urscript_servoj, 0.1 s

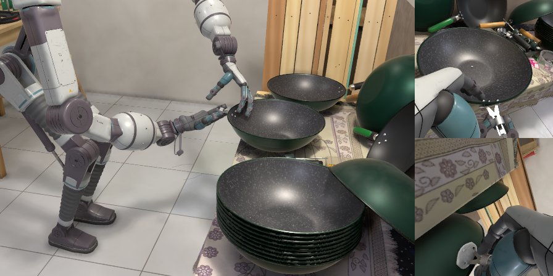R joints 43 15 -69 76 -121 -59 23, 621 92 633, 80 -24 55, 34 94 -7, 17, tips 21 39 153, 29 75 154, 6 77 154. L joints 98 56 -106 104 73 -20 59, 630 129 659, -30 -58 -75, -95 17 25, 119, tips 20 14 152, 31 -120 154, 5 -151 151. Torso joints 393. Base. Camera 923 -1478 1347, -20 87 -46, 97 23 2
servoj([0.7518, 0.2547, -1.2045, 1.3197, -2.1048, -1.0238, 0.4059]) # right
rq_move(219) # right
set_thumb([0.021, 0.039, 0.153]) # right
set_index([0.029, 0.075, 0.154]) # right
set_middle([0.006, 0.077, 0.154]) # right
servoj([1.7036, 0.9817, -1.8457, 1.8214, 1.2740, -0.3414, 1.0214]) # left
rq_move(0) # left
set_thumb([0.020, 0.014, 0.152]) # left
set_index([0.031, -0.120, 0.154]) # left
set_middle([0.005, -0.151, 0.151]) # left
set_torso([0.393])
set_base([0.000, 0.000, 0.0000])

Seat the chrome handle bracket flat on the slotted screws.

servoj([0.7543, 0.2614, -1.2079, 1.3260, -2.1058, -1.0193, 0.4111]) # right
rq_move(250) # right
set_thumb([0.021, 0.054, 0.149]) # right
set_index([0.030, 0.068, 0.152]) # right
set_middle([0.007, 0.069, 0.150]) # right
servoj([1.7041, 0.9815, -1.8465, 1.8217, 1.2759, -0.3420, 1.0197]) # left
set_thumb([0.020, 0.014, 0.151]) # left
set_index([0.032, -0.111, 0.155]) # left
set_middle([0.005, -0.151, 0.150]) # left
set_base([0.000, 0.000, 0.0001])
